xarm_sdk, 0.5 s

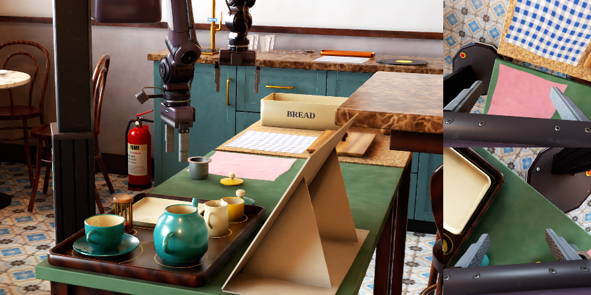R 126 -327 116, 0 0 -100, -14 99 0, 91. L 401 105 203, 0 0 -100, 93 -37 0, 110. Base. Camera -216 -2091 557, 24 94 -23, 97 -25 1
right.set_servo_cartesian([125.6, -327.4, 115.6, 179.8, 0.3, -171.7])
right.set_gripper_position(703)
left.set_servo_cartesian([401.2, 105.0, 203.1, -179.9, 0.1, 68.6])
left.set_gripper_position(850)
base.move(0.0, 0.0, 0.0)

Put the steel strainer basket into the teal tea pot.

right.set_servo_cartesian([188.6, -222.9, 100.4, 179.9, 0.1, -172.7])
left.set_servo_cartesian([401.2, 104.9, 203.0, -179.9, 0.1, 68.6])
base.move(-0.1, 0.1, 0.0)
